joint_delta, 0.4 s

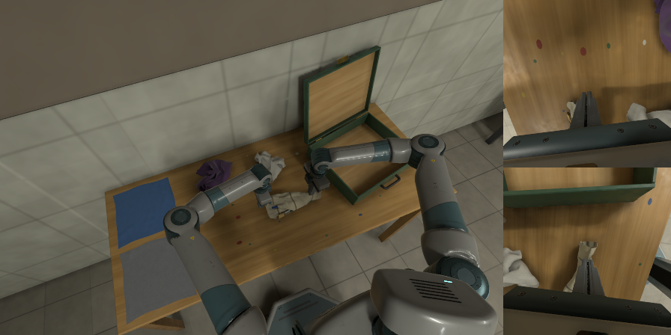R joints 85 38 -100 107 83 -79 -20, 575 -181 88, 0 0 -100, -100 0 0, 2. L joints 85 20 -103 91 85 -76 -17, 614 50 63, 0 0 -100, 100 0 0, 2. Torso joints 737. Base. Camera 139 231 1168, 52 -16 -84, -36 -93 -4

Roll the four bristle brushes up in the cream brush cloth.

R505510502530500493519502 L529516516567517471544501 B500500500
